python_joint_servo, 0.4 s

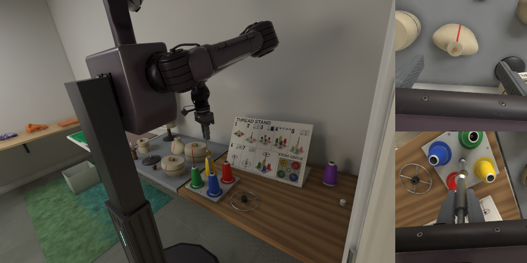R joints 102 25 -112 130 -70 -3 -146, 306 -71 280, 1 0 -100, 37 93 0, 15. L joints 118 70 -132 98 -74 7 115, 446 423 292, 0 0 -100, 0 100 0, 110. Torso joints 870. Base. Camera -304 -656 645, 64 67 -37, 68 -72 -14
right.servo_j([1.785, 0.443, -1.956, 2.274, -1.225, -0.047, -2.551])
right.gripper.move(0.015)
left.servo_j([2.062, 1.228, -2.299, 1.708, -1.289, 0.121, 2.010])
left.gripper.move(0.110)
torso.move(0.870)
base.move(0.000, 0.000, 0.000)

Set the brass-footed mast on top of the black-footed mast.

right.servo_j([1.765, 0.417, -1.965, 2.248, -1.215, -0.065, -2.552])
right.gripper.move(0.000)
left.servo_j([2.063, 1.229, -2.298, 1.710, -1.290, 0.120, 2.011])
